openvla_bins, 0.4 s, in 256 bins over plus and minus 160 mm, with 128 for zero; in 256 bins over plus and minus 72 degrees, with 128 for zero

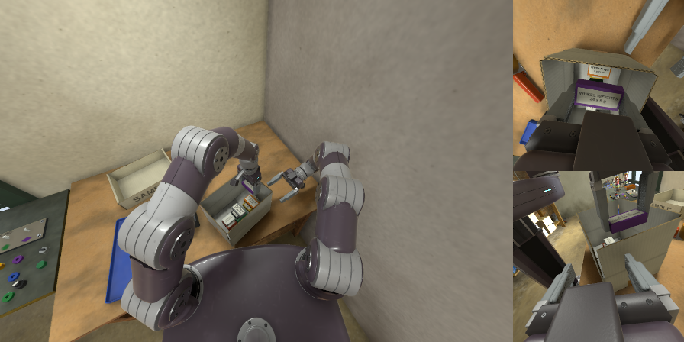R 90 95 805, -82 57 -8, -51 -66 55, 94. L -29 66 783, 0 60 80, 68 58 -44, 78. Base. Camera 868, 0 -60 -80

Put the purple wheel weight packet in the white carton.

128 128 128 128 128 128 255 128 159 169 128 128 128 207 128 128 128
